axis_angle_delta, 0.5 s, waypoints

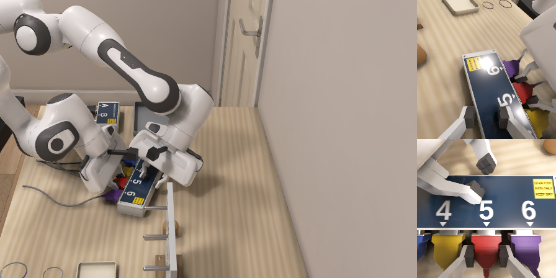R 614 -18 29, 50 -7 -86, -14 -99 0, 30. L 707 -23 50, -45 -56 -69, -87 46 20, 31. Camera 865 -1100 992, -1 81 -59, 100 6 7

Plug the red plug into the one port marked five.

right position: -0.4 0.0 0.1; rotation: 0.57 -0.58 -0.58 0.2; gripper: 4.5
left position: -0.1 -0.1 -0.5; rotation: 0.55 0.43 -0.72 0.3; gripper: 3.0
